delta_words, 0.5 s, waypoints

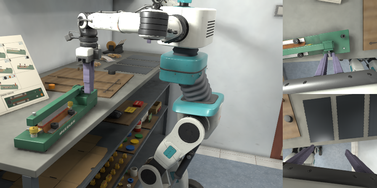R 97 230 1887, 0 100 0, 52 0 85, 128. L -185 332 1075, 1 100 0, 21 0 98, 19. Base. Camera 428, 2 30 95, 100 -5 0

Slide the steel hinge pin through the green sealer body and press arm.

R right 0 L left 12 away 2 tipaway 0 close 19 B500500500
